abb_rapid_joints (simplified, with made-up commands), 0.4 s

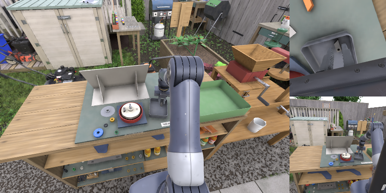R joints 12 51 70 0 60 6, 586 -110 50, 0 0 -100, -31 -95 0, 22. Torso joints 531. Base. Camera 22 135 690, 70 -15 -70, -22 -98 0
MoveAbsJ [11.8,50.6,69.8,0.1,59.6,5.9], v10, fine, tool0;
g_MoveTo 22.0;
Set_torso [530.6];
Set_base [0.0,0.0,0.0];

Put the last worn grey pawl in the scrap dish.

MoveAbsJ [7.9,42.8,69.3,0.0,68.0,7.8], v300, fine, tool0;
g_MoveTo 18.3;
Set_base [0.0,-0.2,0.0];
